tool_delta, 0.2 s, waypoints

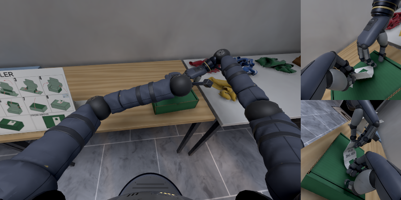R 215 430 478, -20 98 -3, -97 -20 -16, 14, tips 15 33 124, 21 62 125, 4 62 125, -13 62 121, -27 64 110. L 132 387 431, 10 95 31, 1 31 -95, 0, tips 14 -43 123, 21 -52 124, 4 -51 125, -12 -46 121, -28 -49 109. Base. Head 0 49. Camera 1303, 0 75 66, 100 0 0

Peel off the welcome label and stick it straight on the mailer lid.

R500500507499501500504t501496502i500500500m500501500r500501500l500500500 L501489492504496508500t497493497i499506497m500503499r500500500l500500500 B500500500
